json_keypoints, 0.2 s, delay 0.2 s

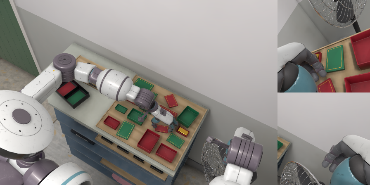R 565 -591 1317, 0 0 -100, 100 0 0, 76, tips 22 10 153, 30 107 155, 6 106 155. L 697 -239 903, 3 1 -100, -44 90 0, 63, tips 21 -16 153, 30 -100 155, 6 -100 154. Base. Camera 6 -549 2267, 47 33 -81, 61 -79 3
{"right": {"points": [564.8, -590.7, 1437.3, 517.3, -590.8, 1317.1, 613.1, -590.9, 1317.4], "thumb": [21.5, 10.1, 153.3], "index": [29.7, 106.5, 154.7], "middle": [6.0, 106.2, 154.5]}, "left": {"points": [693.8, -240.2, 1022.8, 679.1, -201.4, 902.8, 715.8, -276.0, 903.0], "thumb": [21.3, -16.3, 153.3], "index": [29.9, -99.5, 154.9], "middle": [5.8, -100.1, 154.3]}, "base": [0.0, 0.0, 0.000]}

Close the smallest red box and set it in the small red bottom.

{"right": {"points": [564.6, -590.7, 1437.4, 517.0, -590.8, 1317.3, 613.0, -590.8, 1317.6], "thumb": [21.7, 9.7, 153.3], "index": [29.7, 106.3, 155.0], "middle": [5.9, 105.9, 154.5]}, "left": {"points": [693.8, -239.7, 1011.7, 679.2, -200.8, 891.7, 716.0, -275.9, 892.0], "thumb": [21.8, -15.5, 153.3], "index": [29.8, -99.8, 154.9], "middle": [5.8, -100.3, 154.3]}, "base": [0.0, -0.1, 0.000]}
